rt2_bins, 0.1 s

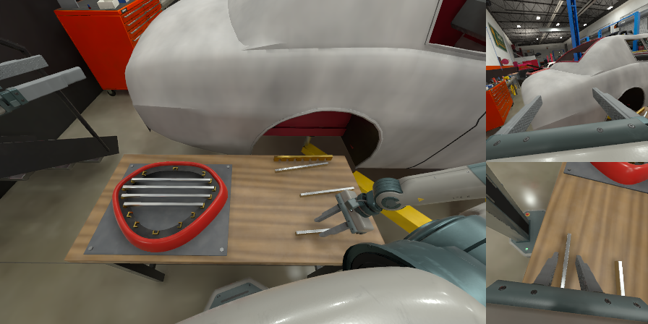R 270 -375 56, 10 42 -90, 97 -23 0, 44. L 674 254 545, 73 -68 -7, -68 -73 -1, 128. Base. Camera 127 -24 733, 60 -19 -77, -30 -95 0

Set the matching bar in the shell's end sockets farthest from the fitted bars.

0 128 128 122 128 128 128 168 128 128 128 128 128 128 0 128 128 128
